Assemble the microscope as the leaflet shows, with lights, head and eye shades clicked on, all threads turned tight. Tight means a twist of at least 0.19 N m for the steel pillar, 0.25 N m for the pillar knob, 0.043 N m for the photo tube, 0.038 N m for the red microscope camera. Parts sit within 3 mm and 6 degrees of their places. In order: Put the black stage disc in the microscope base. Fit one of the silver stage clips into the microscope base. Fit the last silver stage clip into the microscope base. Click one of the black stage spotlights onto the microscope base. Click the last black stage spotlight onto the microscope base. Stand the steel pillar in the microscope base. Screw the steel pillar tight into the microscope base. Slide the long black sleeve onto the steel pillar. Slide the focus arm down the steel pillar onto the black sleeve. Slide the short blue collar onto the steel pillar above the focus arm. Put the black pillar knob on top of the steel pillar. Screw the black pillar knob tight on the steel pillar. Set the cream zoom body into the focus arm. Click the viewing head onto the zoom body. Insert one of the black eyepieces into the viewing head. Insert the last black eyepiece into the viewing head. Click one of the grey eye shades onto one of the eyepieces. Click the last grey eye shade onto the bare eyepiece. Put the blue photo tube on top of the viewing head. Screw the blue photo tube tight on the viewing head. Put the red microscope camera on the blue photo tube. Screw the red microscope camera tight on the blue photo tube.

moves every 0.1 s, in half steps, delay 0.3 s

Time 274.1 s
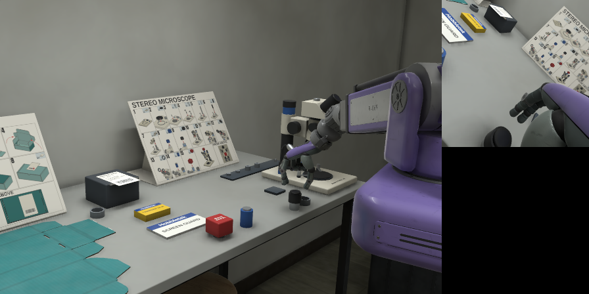C514 R553614593500600500416500554050t515515622i524580623m506580623r492531578l482532570e581557557

R500500500
hold
R501500502
R501500502
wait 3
R500510500
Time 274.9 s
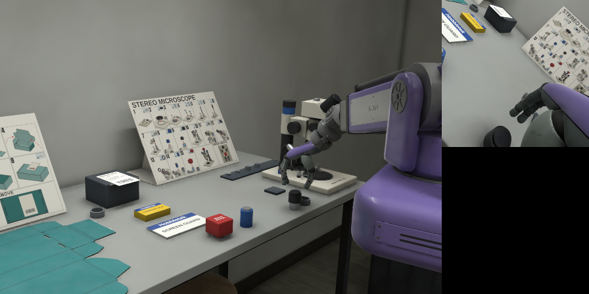C514 R554614593500600500416500554050t515515622i524580623m506580623r492531578l482532570e582558557

R500524500
R500532500
R501534497
R501530497
R500522500t500501500i500497501m500498500
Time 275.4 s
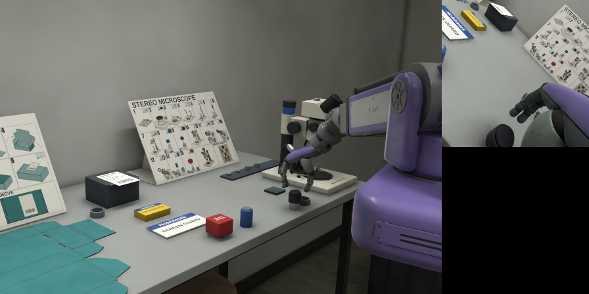C514 R554617593500600500416500554050t515515622i524580623m506580623r492531578l482532570e582559558

R500514500t500504500i500494501m500495500
R500506500m500495500
Rt500503500i500495500m500495500
Rt500502500i500494500m500495500
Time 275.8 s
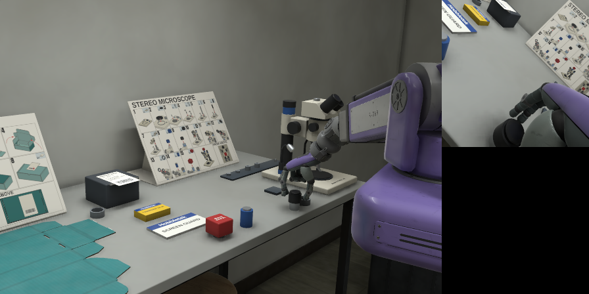C514 R554623593500600500416500554048t515515622i524579623m506579623r492531578l482532570e582565558

Rt500502500i500491500m500495500
Rt500503500i500491499m500495500
Rt500505500i500490499m500495500
Rt500501500i500497500m500495500
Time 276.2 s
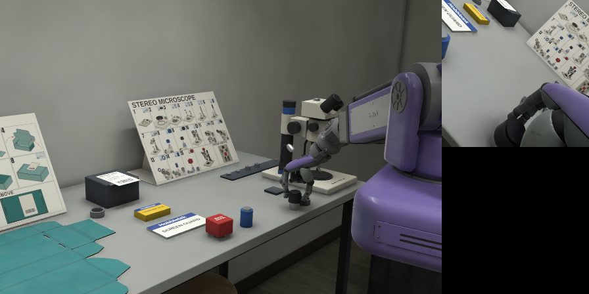C514 R554624593500600500416500554037t515519622i524571624m506572623r492531578l482532570e582565558

Rm500495500
Rt500504499i499496499m500499499
Rt501512498i499493499m500497499r500499498l500500499
Rt502520495i498490498m500494497r500499496l501499496
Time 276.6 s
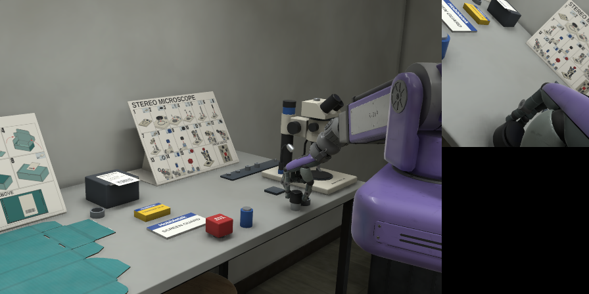C514 R554624593500600500416500554033t515518623i525566623m506567623r492531578l482532570e582565558

Rt502523494i498488497m499492497
Rt502521494r500499496l502499496
Rm500491497r500499496l502500496
Rt502520495r500499496l501500496
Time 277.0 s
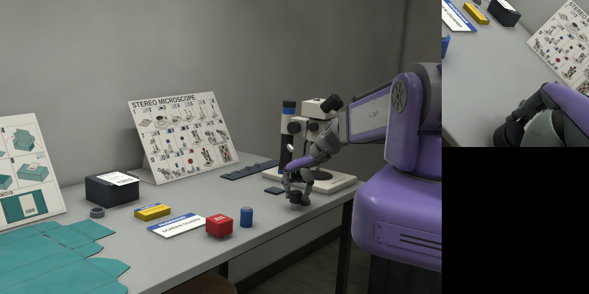C514 R554624593500600500416500554030t515520622i524566623m506566623r492531576l482532568e582565558

Rr500499496l501499496
Rr500499496l500499496
Rr500499496
Rr500499496l500500498
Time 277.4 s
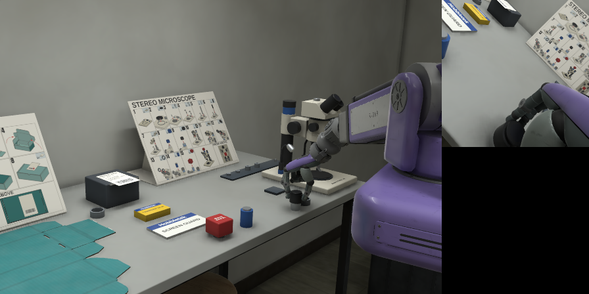C514 R554624593500600500416500554030t515520622i524565623m507566623r492530572l484531562e582565558

Rr500500496l500501498
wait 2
R503480501r500500497
R511460505499504503500
R530442519500510510500
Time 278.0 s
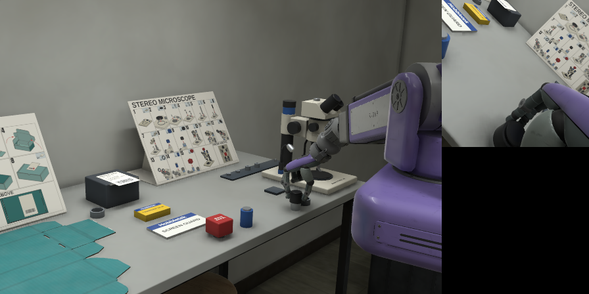C514 R554624593500600500416500554030t515520622i524565623m507566623r492529566l483531557e582565558

R549432532500518517500
R569426548501524523500
R582422556502528528500
R590422562505528528500
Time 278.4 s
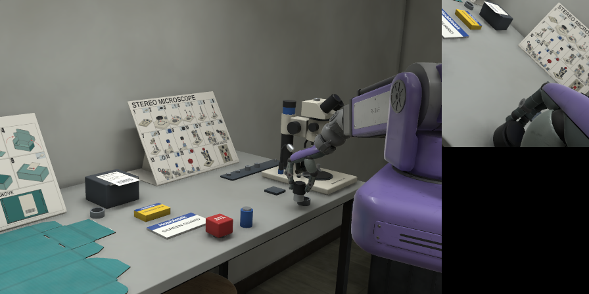C514 R557615596496600500418497557030t515520622i524565623m507566623r492528564l483531557e584561558

R592420561506528530500
R591422559507526529500
R591420559508526526500
R588420559511524524500
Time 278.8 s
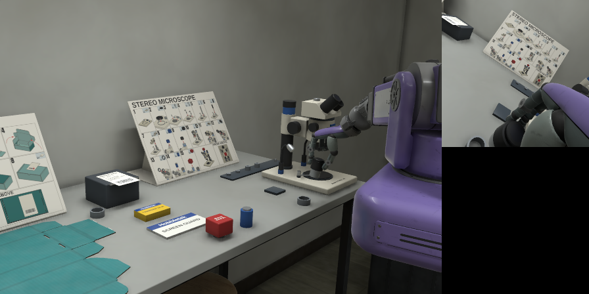C514 R573600607478597504432481571030t515520622i524565623m507566623r492528564l483531557e601552563

R584418559511522524500
R577414564513522523500
R569412566513524523500
R554412572516524523500
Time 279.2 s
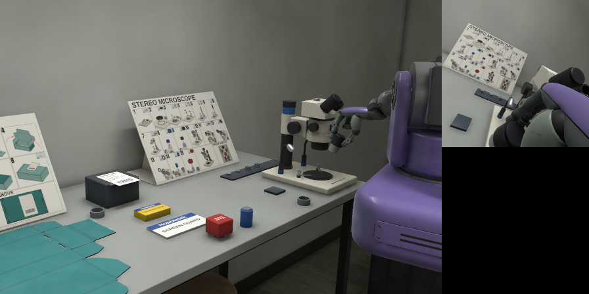C514 R590584619462591515450466579030t515520622i524565623m507566623r492528564l483531557e618546567

R542414576517524522500
R526422574518520519500
R510432568517518518500
R497448560515516514500
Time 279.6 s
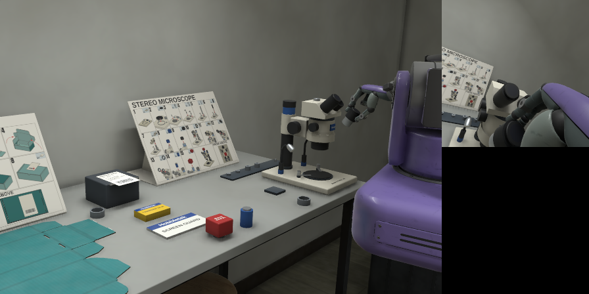C514 R603566634451582529469452582030t515520622i524565623m507566623r492528564l483531557e630538573

R489466548512512511500
R485490532
R485506517504504502500
R490510507
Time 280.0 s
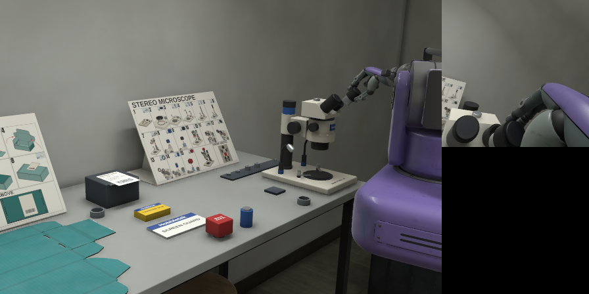C514 R605553647447573543484442580030t515520622i524565623m507566623r492528564l483531557e632533581

hold
hold
hold
hold
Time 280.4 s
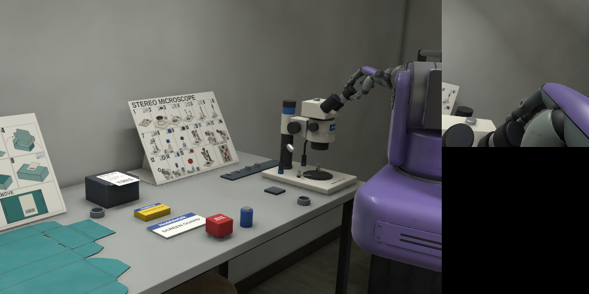C514 R603554651447571546487439579030t515520622i524565623m507566623r492528564l483531557e630535584

hold
R496498498
hold
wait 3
R498500501
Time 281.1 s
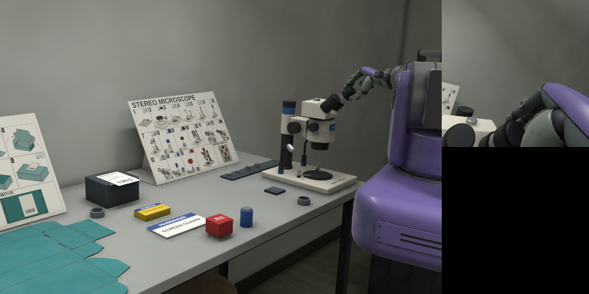C514 R603554651447571546487439578030t515520622i524565623m507566623r492528564l483531557e629535584

R495504503
R493506505
R492508503
R492506503
R493506505
R492506506
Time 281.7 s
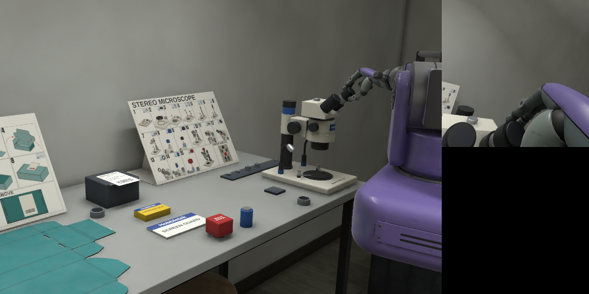C514 R602555652447571546487439578030t515520622i524565623m507566623r492528564l483531557e629536584

R491506504
R492506503
R492508503
R493508505
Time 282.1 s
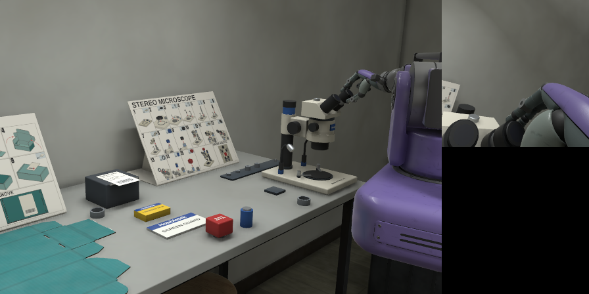C514 R601557653447571546487439578030t515520622i524565623m507566623r492528564l483531557e628538585

R492506506
R493504505
R496502501
hold
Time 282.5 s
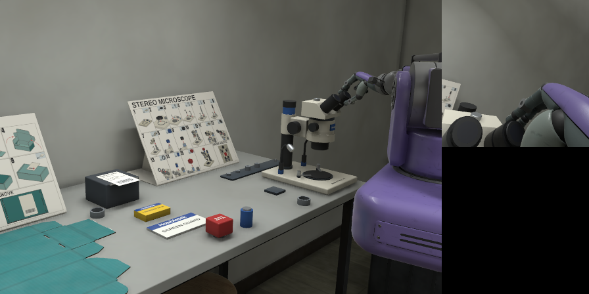C514 R600558654447571546487439578030t515520622i524565623m507566623r492528564l483531557e627539586

hold
Rt503519495i498489498m499492497
Rt501508499i499495500m500497499r500500499
R497500499t500499500i500500499m501500500r500500499
Ri500501500m500501500r499500500
